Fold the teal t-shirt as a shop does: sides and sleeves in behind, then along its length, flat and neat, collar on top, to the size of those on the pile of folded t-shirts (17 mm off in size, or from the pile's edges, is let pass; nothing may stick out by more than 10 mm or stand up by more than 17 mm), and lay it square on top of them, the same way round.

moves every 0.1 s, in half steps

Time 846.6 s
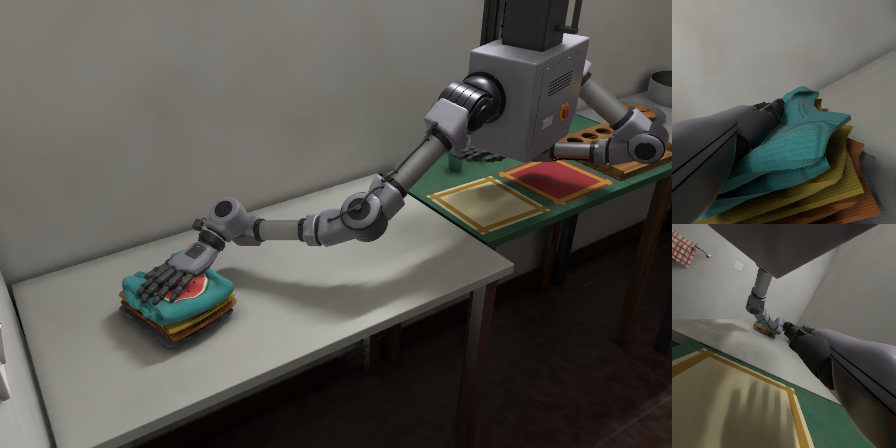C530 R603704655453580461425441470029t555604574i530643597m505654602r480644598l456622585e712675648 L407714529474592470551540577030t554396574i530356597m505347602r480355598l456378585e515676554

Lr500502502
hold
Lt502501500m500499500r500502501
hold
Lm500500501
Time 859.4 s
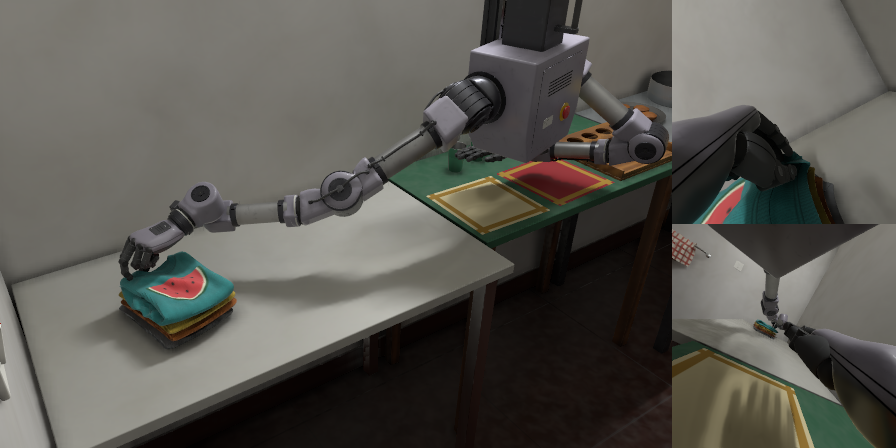C530 R603704655453580461425441470029t555604574i530643597m505654602r480644598l456622585e712675648 L387697530461586469561550561011t515466625i522440625m505440625r489460566l473463560e502668567

L502502502t500495500i500505500m500505500
Lt500495500i500505500m500505500
L502502502t500495500i500505500m500505500
L502502502t500495500i499506500m500505500
Lt500493500i499506500m500505500
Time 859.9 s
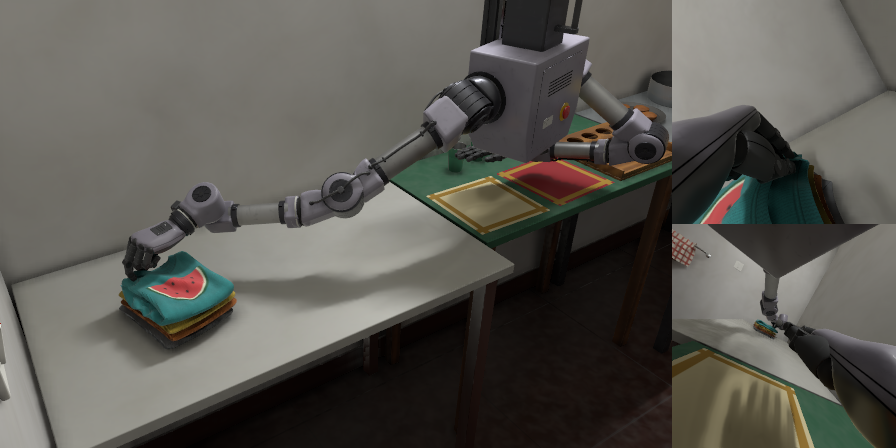C530 R603704655453580461425441470029t555604574i530643597m505654602r480644598l456622585e712675648 L387697530461586469561550561000t515461626i521446626m505446626r489460566l473463560e503669566

Li499507498m500506499
Lt500494499m500507499
Lt502478493i499512496m500509495r500500499l500500498
Lt505461483i499518492m500516490r500500497l500500497
Lt508450473i498523488m500520486
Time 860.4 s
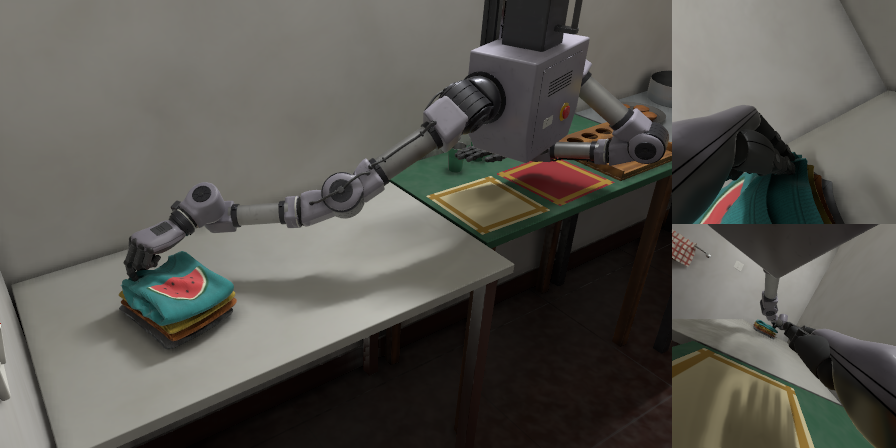C530 R603704655453580461425441470029t555604574i530643597m505654602r480644598l456622585e712675648 L387697530461586469561550561000t514461626i521449626m505449626r489460564l473463558e503669566

Li498524488r500500497l500500497
Lr500500497
Ll500500498
Lr500500497l500500498
Ll500500498
